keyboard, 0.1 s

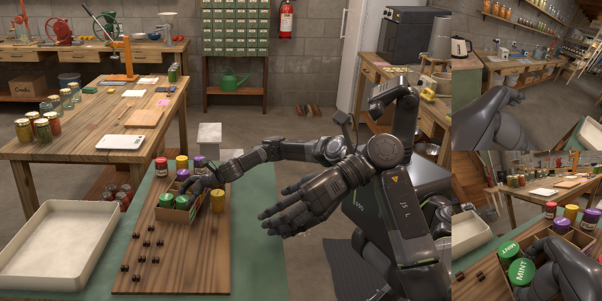R -153 775 1195, -58 76 -29, -45 0 89, 49, tips 14 13 124, 23 77 126, 6 77 125, -10 43 56, -22 42 51. L 99 426 638, -73 59 34, 46 5 89, 96, tips 15 12 123, 21 -106 124, 4 -106 125, -13 -107 122, -28 -104 102. Base. Camera 871, 0 43 90, 100 0 0

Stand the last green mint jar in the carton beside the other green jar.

R> z4 thumb 0 -6 0 index 0 4 0 middle 0 4 1
